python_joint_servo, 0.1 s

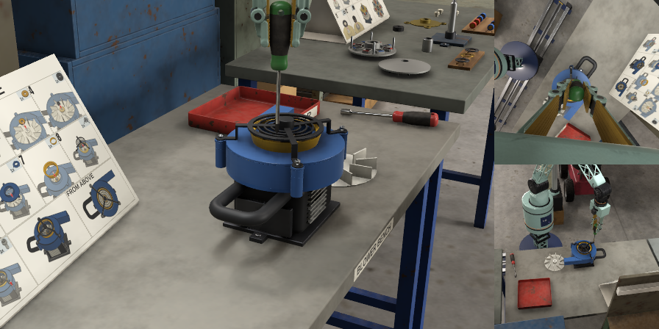R joints -3 23 101 0 56 -85, 740 37 353, 0 0 -100, 100 -3 0, 30. Torso joints 104. Base. Camera 817 1106 603, -3 -92 -40, -100 3 0
arm.servo_j([-0.053, 0.399, 1.757, -0.004, 0.986, -1.484])
arm.gripper.move(0.030)
torso.move(0.104)
base.move(0.000, 0.000, 0.000)

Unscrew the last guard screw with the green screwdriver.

arm.servo_j([-0.042, 0.410, 1.739, -0.003, 0.994, -1.121])
arm.gripper.move(0.000)
